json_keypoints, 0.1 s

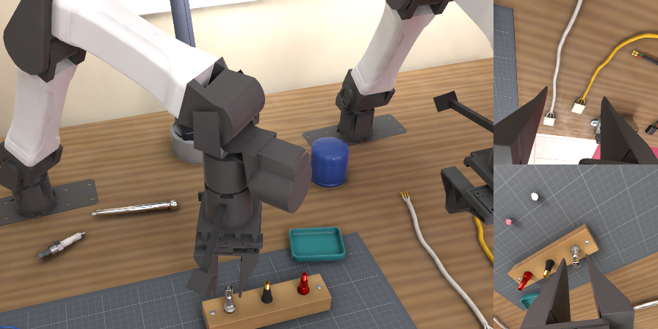R 399 -69 73, -1 -1 -100, -39 -92 1, 28. L 396 296 110, 0 2 -100, 5 100 2, 75. Camera 848 -198 647, -74 26 -62, 33 94 -1
{"right": {"points": [399.4, -68.2, 193.4, 407.9, -46.9, 73.2, 389.4, -91.0, 73.6]}, "left": {"points": [396.2, 293.4, 230.3, 398.9, 342.9, 111.1, 394.0, 248.1, 109.4]}}

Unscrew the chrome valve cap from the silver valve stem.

{"right": {"points": [400.1, -73.3, 198.5, 415.9, -55.1, 78.6, 384.7, -91.3, 78.5]}}
